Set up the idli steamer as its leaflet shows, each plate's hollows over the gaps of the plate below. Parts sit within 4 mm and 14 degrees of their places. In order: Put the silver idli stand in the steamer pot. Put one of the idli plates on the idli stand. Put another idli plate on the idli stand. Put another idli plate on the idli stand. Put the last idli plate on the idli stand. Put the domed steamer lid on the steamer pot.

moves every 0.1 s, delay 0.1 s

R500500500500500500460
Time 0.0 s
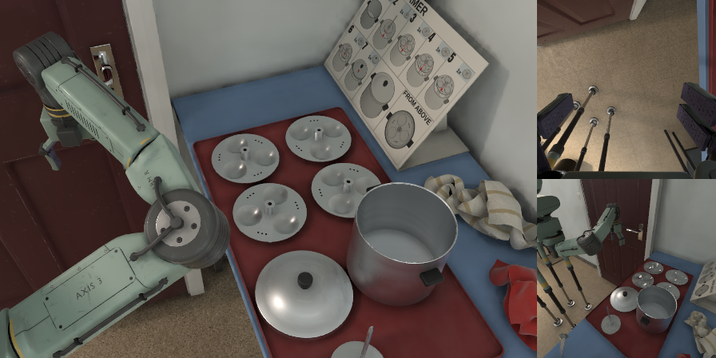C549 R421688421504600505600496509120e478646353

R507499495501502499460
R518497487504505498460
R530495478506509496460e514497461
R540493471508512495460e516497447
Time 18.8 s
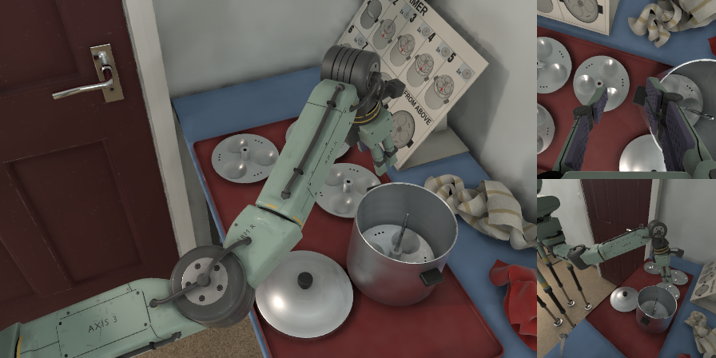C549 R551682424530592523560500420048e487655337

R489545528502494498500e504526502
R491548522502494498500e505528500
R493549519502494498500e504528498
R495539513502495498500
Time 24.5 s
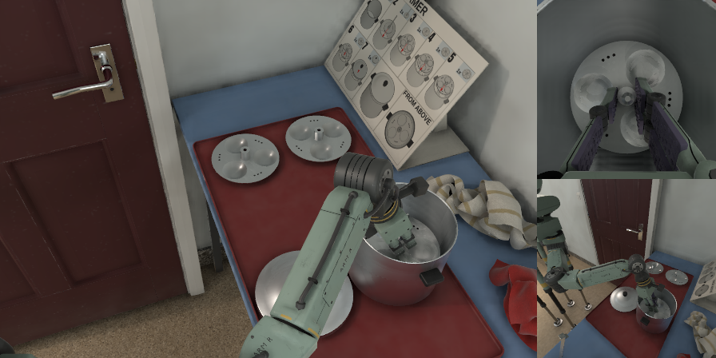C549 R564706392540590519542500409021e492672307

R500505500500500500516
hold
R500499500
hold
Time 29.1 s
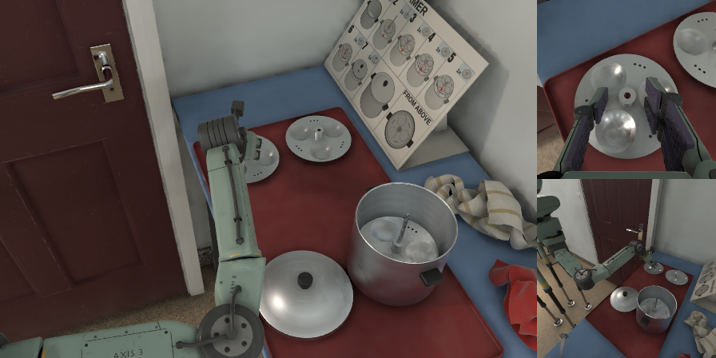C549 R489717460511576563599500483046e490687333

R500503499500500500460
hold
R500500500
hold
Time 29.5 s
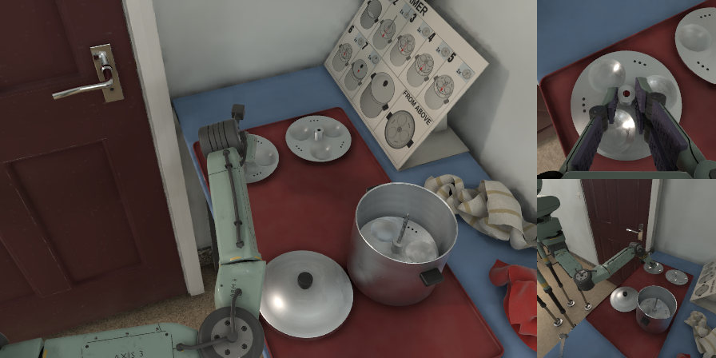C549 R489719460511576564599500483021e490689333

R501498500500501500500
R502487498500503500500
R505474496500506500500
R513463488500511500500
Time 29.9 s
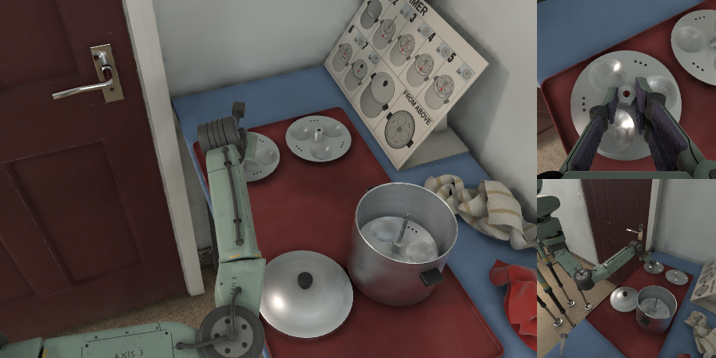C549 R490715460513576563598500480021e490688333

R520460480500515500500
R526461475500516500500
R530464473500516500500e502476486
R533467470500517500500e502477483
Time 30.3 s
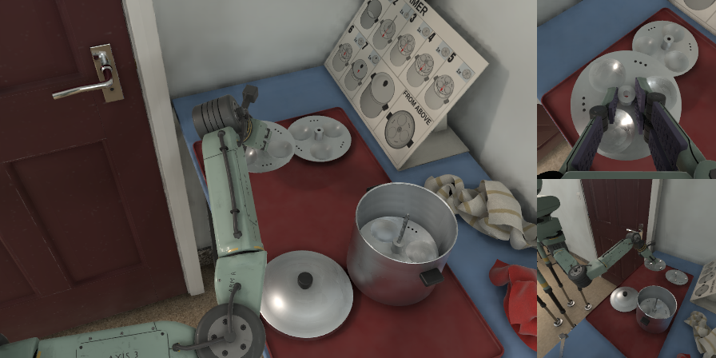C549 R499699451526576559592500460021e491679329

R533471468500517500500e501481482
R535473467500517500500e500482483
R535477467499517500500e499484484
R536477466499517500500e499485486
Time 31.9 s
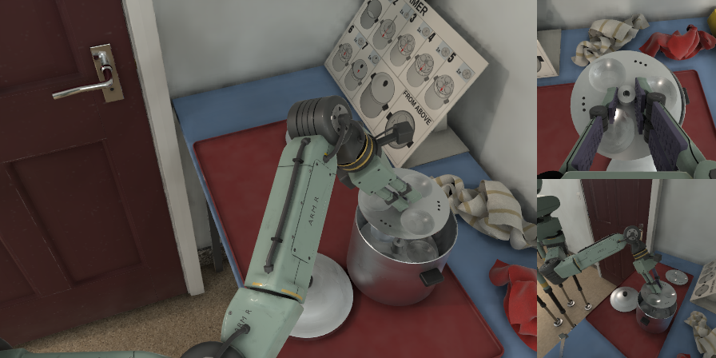C549 R561675394563577514521500402021e490660307

R503500497
hold
hold
R500505499500498500500
R499511499500497500500
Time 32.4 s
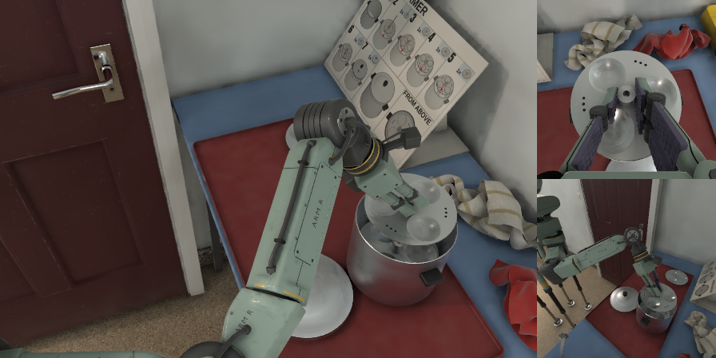C549 R563675392563577512518500402021e490660307

R499515499500497500500
R500515500
R500520500
R500526500
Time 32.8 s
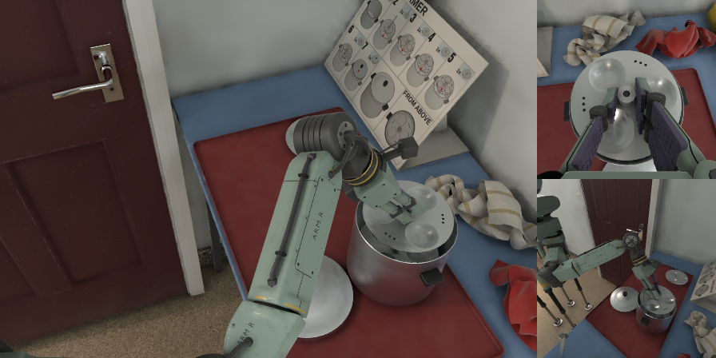C549 R562681392563577514522500402021e491663305

R500534499
R499538499e500517491
R499532499
R500521499
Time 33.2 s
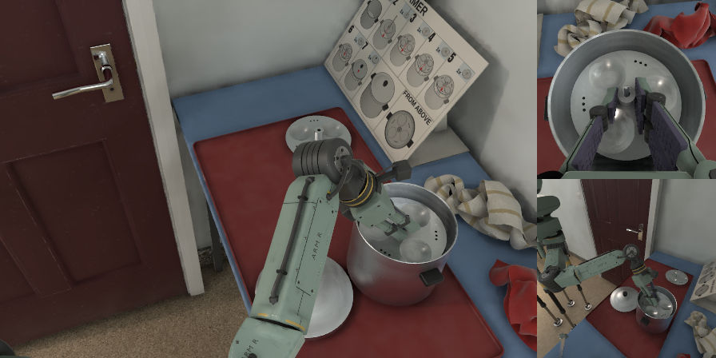C549 R562692392563577514522500402021e491671302

R500511499
R500505500500500500516
hold
R500499500
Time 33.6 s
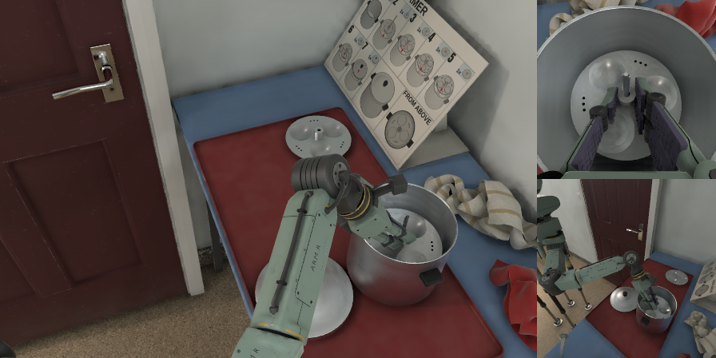C549 R562701392563577514522500402021e491674301

hold
hold
hold
hold
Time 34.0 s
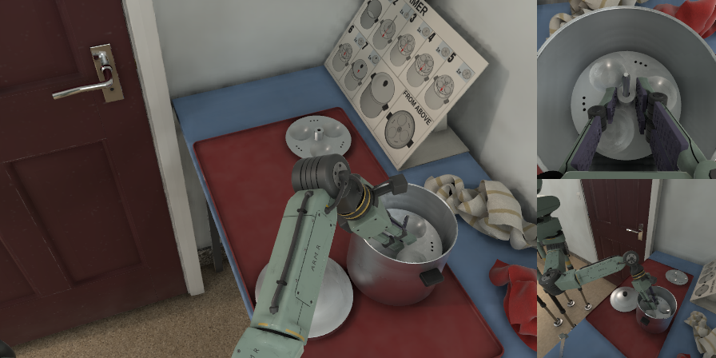C549 R562700392563577514522500402027e491673301

hold
hold
R500486500
R500470500
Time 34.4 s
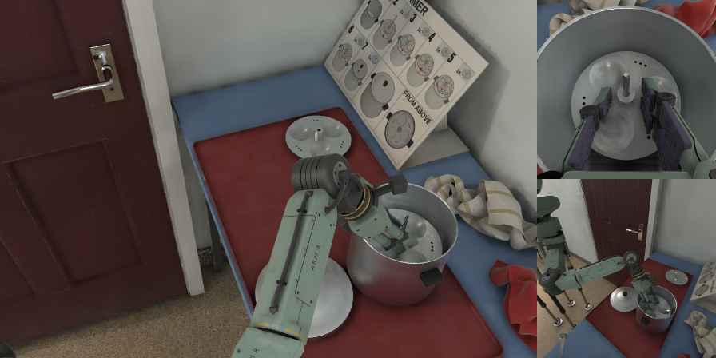C549 R562700392563577514522500402037e491673301

R499455500
R499449502500500500511
R495453516500495499500
R489463532501490499500e499480519
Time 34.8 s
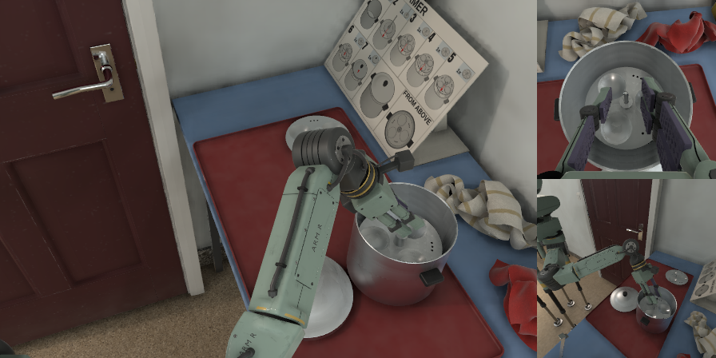C549 R562684392563577514522500402037e491665304

R485477544501487498500e500487523
R483490550501487498500e501497526
R482502554502487498500e502504528
R483509553502487498500e501507524
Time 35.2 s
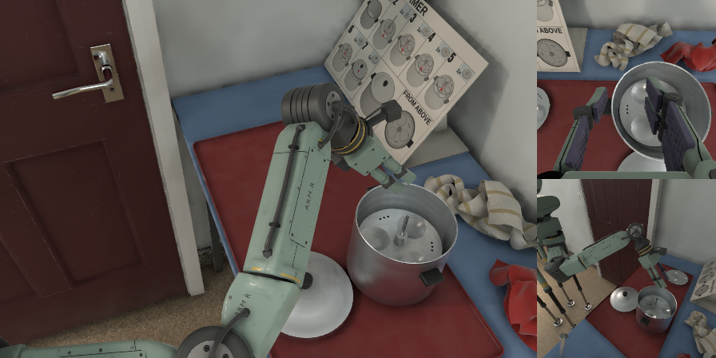C549 R556673409561575525538500408048e491660314

R482515552502486497500e501509523
R481518551502486497500
R482521551502486498500
R483523549502487498500
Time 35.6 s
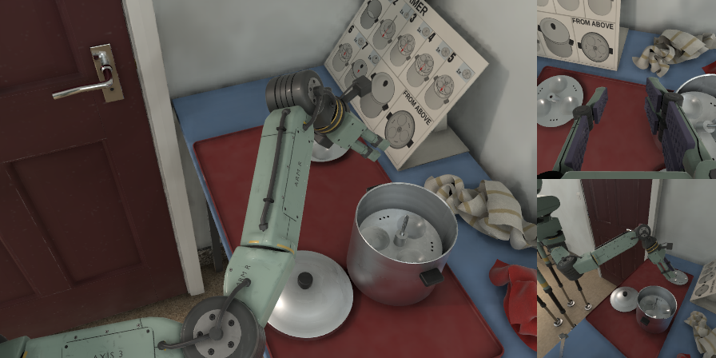C549 R548678431557573539555501417048e491663325

R483527548502487498500
R484528546502486498500
R483529547502486498500
R484530545502487498500e495515524
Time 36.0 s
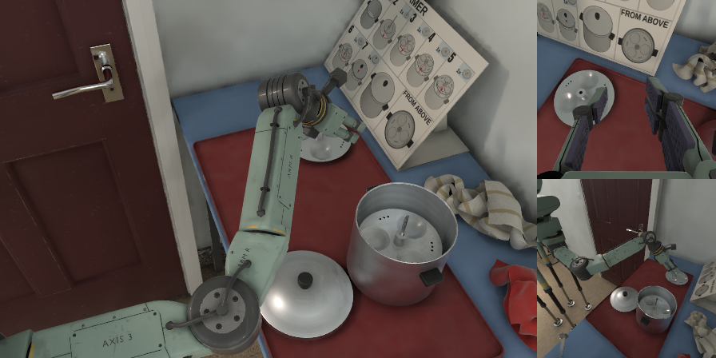C549 R542687449551571549569501427048e490671336

R484531544502487498500
R485529542502487498500
R488526534501489498500
R492518523501493499500
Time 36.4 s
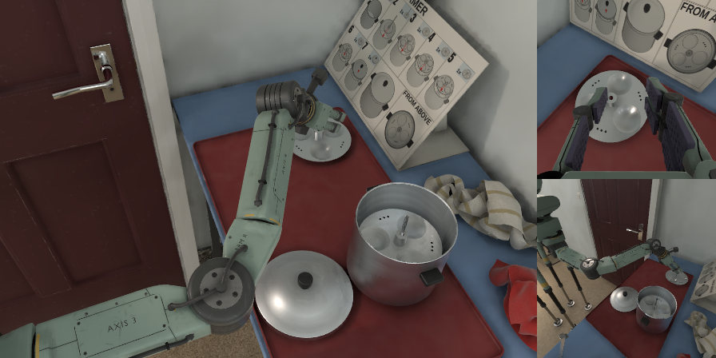C549 R534700468542568560582501442048e487678347

R496510511501496499500
hold
hold
R500500500
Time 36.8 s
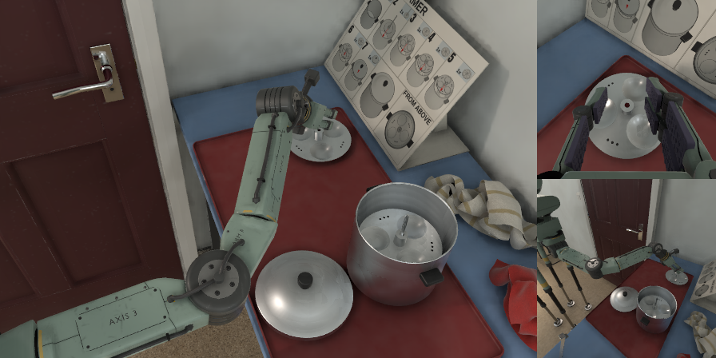C549 R531706477537567564587499450048e485681351

R500502500
R501513500
R501524500
R501528500
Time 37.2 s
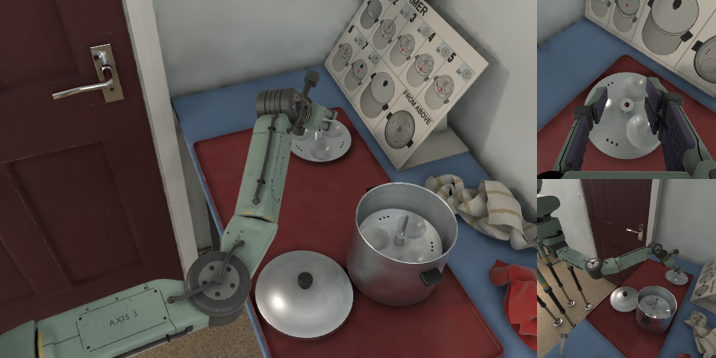C549 R531708477537567565587500450048e485682351

R500524500500500501460
R500516500500500501460
R500508500500500500460
hold
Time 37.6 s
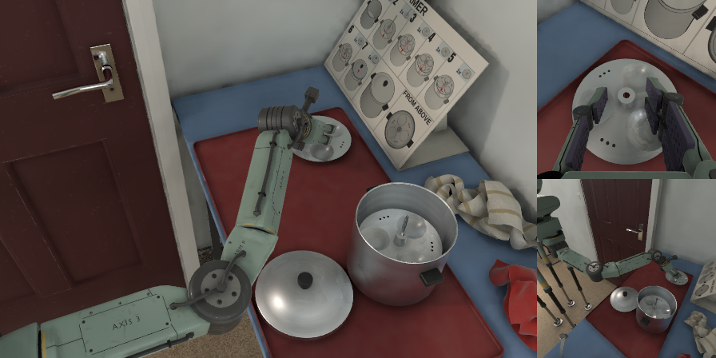C549 R532718477537567564587500450048e485687351

hold
hold
R500500500500500500460
R500500500500500500465
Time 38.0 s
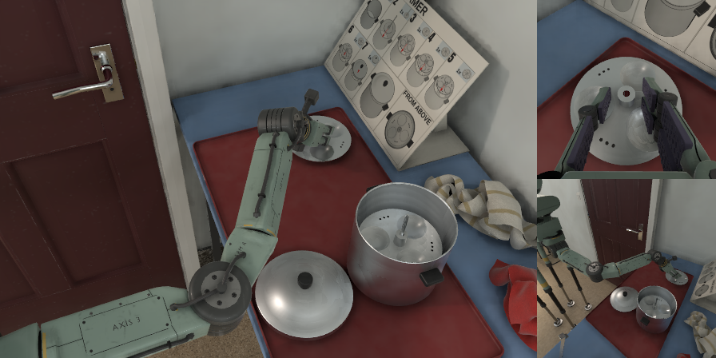C549 R532719477537567564587500450035e485688351

hold
hold
R501486498500502500500
R503472493500505500500e503483497
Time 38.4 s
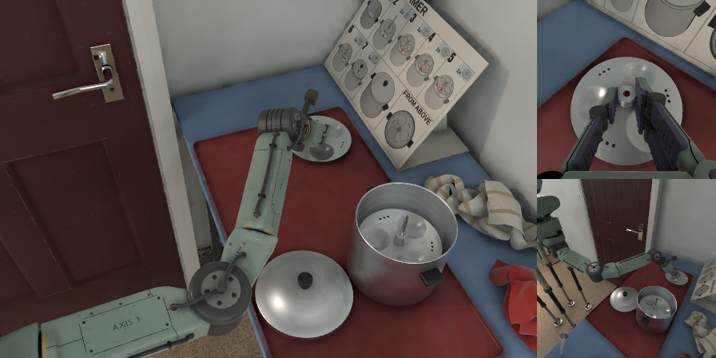C549 R532719477537567564587500450021e485688351

R506460483500509500500e505477490
R509457473500511500500e507477482
R512459466500512500500e508479479
R514463461500512500500e508480477
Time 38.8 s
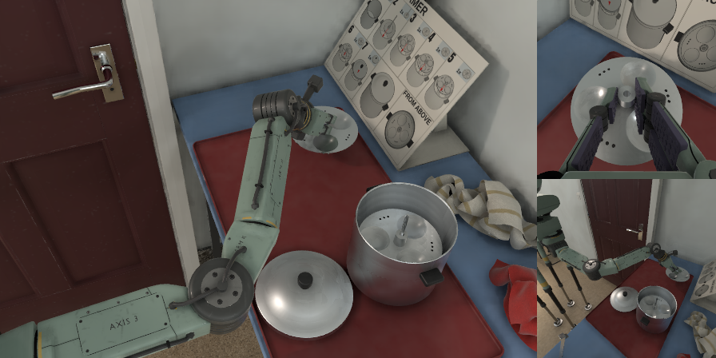C549 R533706472543567561582500442021e487679347

R515465458500512500500e507479475
R516468456500512500500
R517472454500513500500
R517474452499513500500
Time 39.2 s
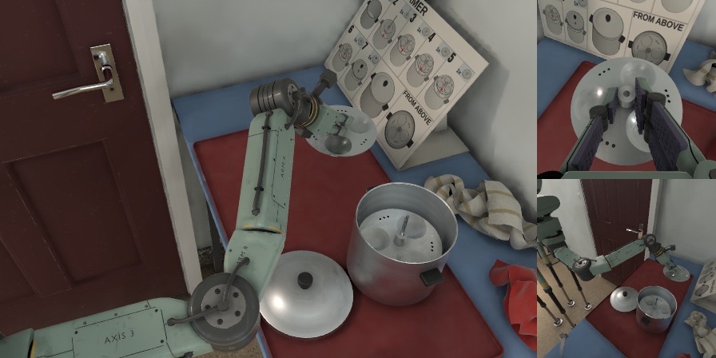C549 R540689453554567552569500428021e490672335

R517477451499513500500
R518480450500513500500
R518483449500512500500e501490471
R518486448500512501500e500489471
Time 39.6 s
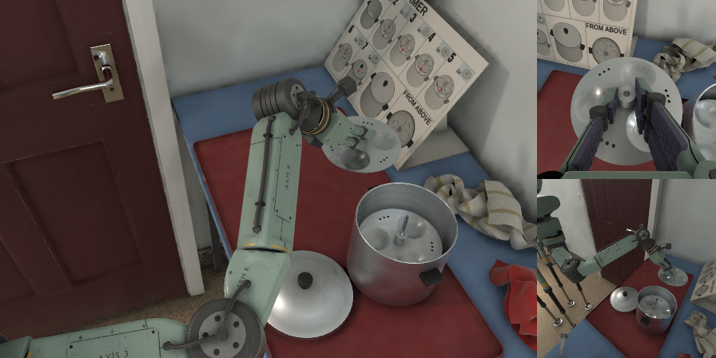C549 R547680435562567542556500417021e491667323

R519489448500513501500e498492469
R519492447499513500500
R518497447499512500500
R517500450500512500500
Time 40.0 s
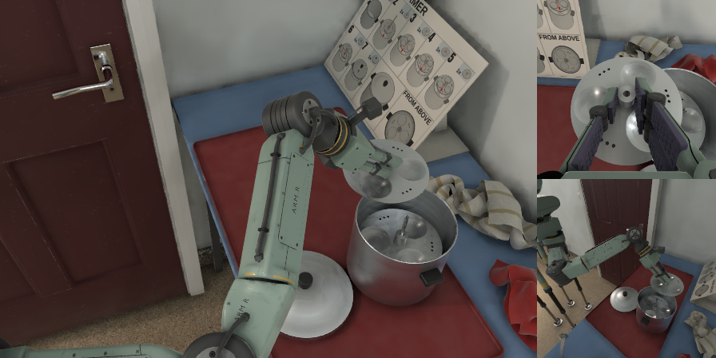C549 R556675410569567528538500407021e491664310

R514502458500510500500
R510503472500506500500
R505502485499504500500
hold
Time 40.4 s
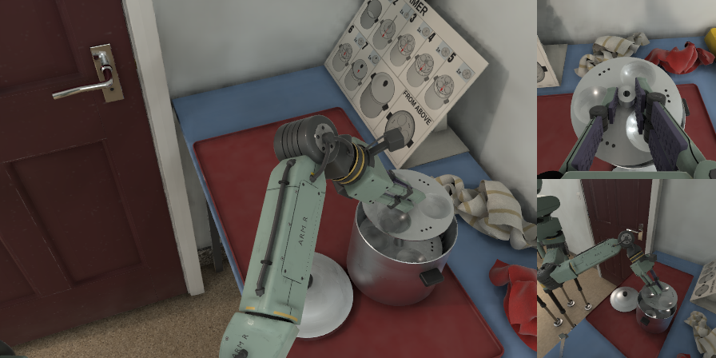C549 R561675394572567520526501403021e490665301

hold
hold
R500507500
R500514500501499500500
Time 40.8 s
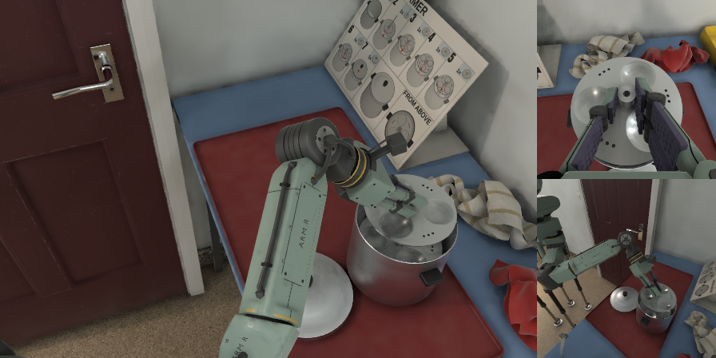C549 R562675392572567517523500403021e490665301

R501518500
R500517500e500506496
R500523500
R500529500
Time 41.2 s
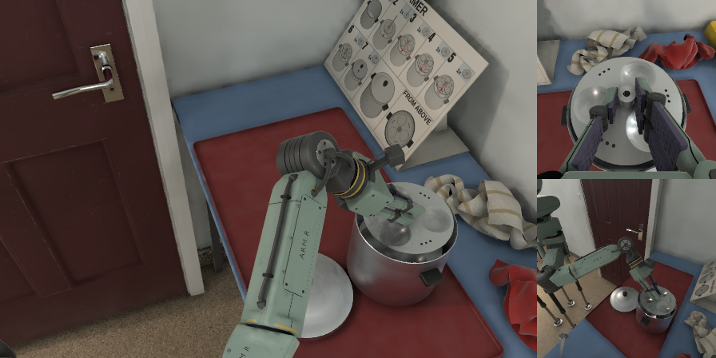C549 R562681392572567518524501403021e490668299

R500528500
R500520500
R500511500
R500506500500500500516
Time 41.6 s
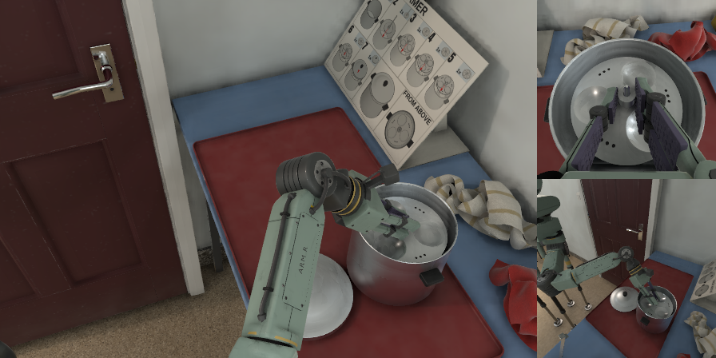C549 R562692392572567518524501403021e490674297

hold
R500499500
hold
hold
